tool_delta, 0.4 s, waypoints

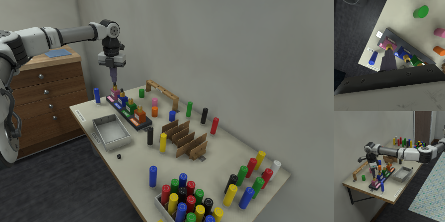R -224 398 827, 0 100 0, 100 0 -8, 0. Base. Camera 521, 4 56 83, 100 -7 0

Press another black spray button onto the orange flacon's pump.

R480507492500500500531 B500500500
